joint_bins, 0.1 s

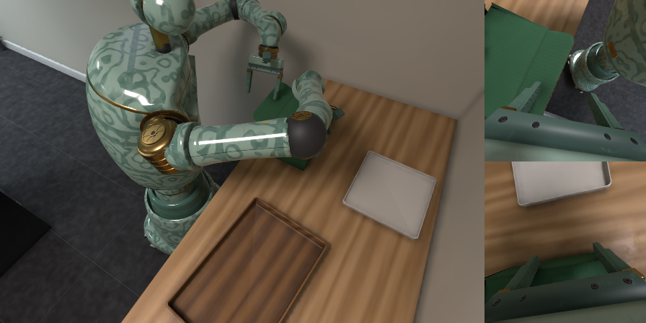R joints 119 20 -115 101 -126 95 92, 549 -116 77, 29 -23 -93, -63 -77 0, 103. L joints 98 43 -77 122 -101 97 -70, 384 86 141, -21 -37 -91, -87 49 0, 90. Torso joints 236. Base. Camera 237 -678 794, 5 59 -81, 99 -13 -4

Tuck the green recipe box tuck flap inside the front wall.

128 128 128 128 128 128 128 238 124 131 126 131 125 125 127 209 128 128 128 128
